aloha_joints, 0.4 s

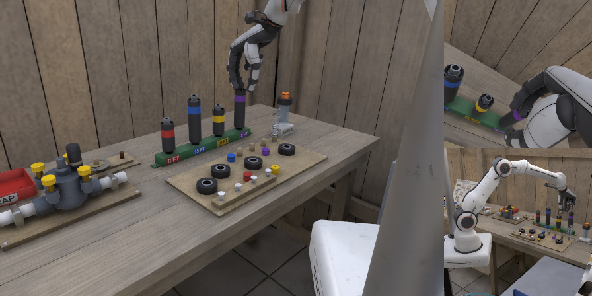R joints -22 34 75 11 43 -46, 734 343 988, 1 1 -100, 73 68 1, 37, tips 21 38 177, 34 96 178, 9 96 178, -14 57 91, -30 56 83. Torso joints 488. Base. Camera -270 280 1218, 90 12 -41, 13 -99 1
[-0.376, 0.601, 1.311, 0.197, 0.746, -0.808, 0.27, 0.021, 0.038, 0.177, 0.034, 0.096, 0.178, 0.009, 0.096, 0.178, -0.014, 0.057, 0.091, -0.030, 0.056, 0.083, 0.488, 0.000, 0.000, 0.000]

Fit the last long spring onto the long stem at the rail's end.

[-0.276, 0.532, 1.451, 0.137, 0.632, -0.629, 0.28, 0.021, 0.037, 0.177, 0.034, 0.096, 0.178, 0.009, 0.097, 0.178, -0.014, 0.057, 0.094, -0.030, 0.056, 0.084, 0.488, 0.000, 0.000, 0.000]
